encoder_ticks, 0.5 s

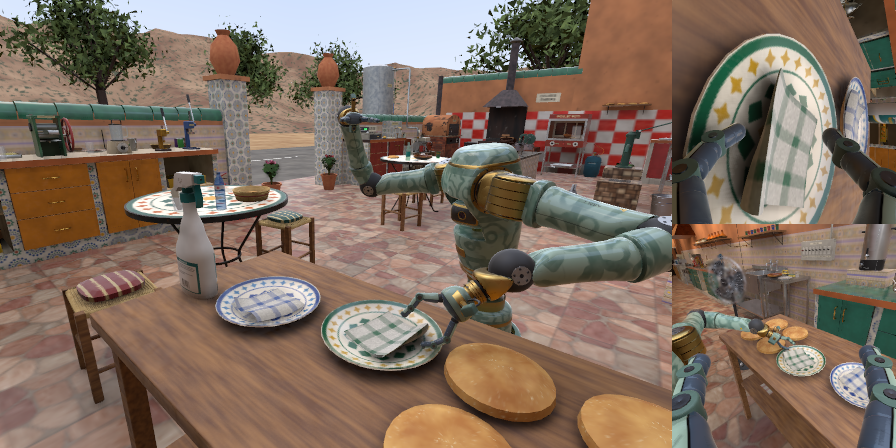R joints 79 33 -10 100 -56 81 -109, 367 -91 1172, -8 99 -7, 100 8 2, 83, tips 0 -50 96, 0 49 97. L joints 107 120 -109 125 -109 27 -13, 341 415 852, 83 -1 -56, 50 -41 76, 45, tips 0 28 96, 0 -27 97. Torso joints 247. Camera 509 889 1167, -8 -96 -28, -100 8 0
2945,2419,1933,3187,1416,2974,813,83,0,-50,96,0,49,97,3263,3415,813,3468,804,2355,1902,45,0,28,96,0,-27,97,247

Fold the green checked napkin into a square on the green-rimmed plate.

2942,2415,1936,3187,1413,2976,813,83,0,-49,96,0,49,97,3215,3427,1067,3543,883,2669,1875,83,0,49,96,0,-49,97,247
